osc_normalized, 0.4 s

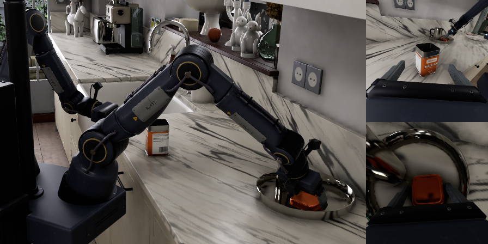R 290 -724 24, 53 -20 -82, -36 -93 0, 94. L 414 -69 103, 12 -97 -19, -99 -12 0, 110. Camera -993 -925 645, 86 40 -31, 43 -90 3

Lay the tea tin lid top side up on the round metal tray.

[-0.221, 0.086, 0.420, 0.000, 0.000, 0.000, -0.71, -0.001, 0.003, 0.001, 0.000, 0.000, 0.000, -1.00]
